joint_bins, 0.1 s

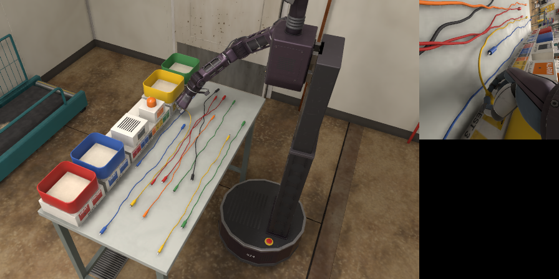R joints 50 22 -88 64 52 -30 -42, 542 -50 27, 44 -26 -86, 10 96 -24, 3, tips 15 27 90, 16 48 92, 6 37 53, -9 36 47, -18 35 43. Torso joints 840. Base. Camera -38 1313 1262, 21 -68 -70, -94 -33 4

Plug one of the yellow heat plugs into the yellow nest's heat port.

128 128 128 127 129 128 127 0 128 128 128 128 128 128 128 128 128 128 128 128 128 128 128 128 128 128 128
